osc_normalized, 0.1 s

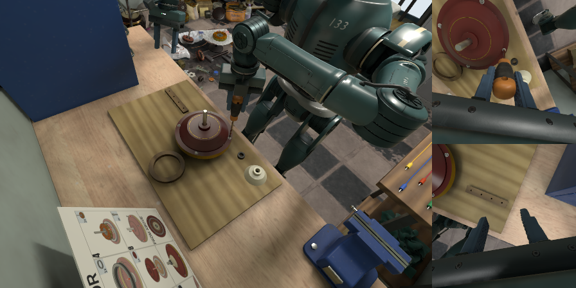R 447 -333 193, 28 20 -94, 57 -82 0, 54. L 414 35 206, 1 1 -100, -75 66 1, 30. Base. Camera 750 355 667, -38 -43 -82, -82 57 8

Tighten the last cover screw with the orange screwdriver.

[0.000, 0.000, 0.000, 0.000, 0.000, 0.000, 0.02, -0.003, 0.001, 0.000, -0.003, -0.004, -0.330, 0.66, 0.000, 0.000, 0.000]
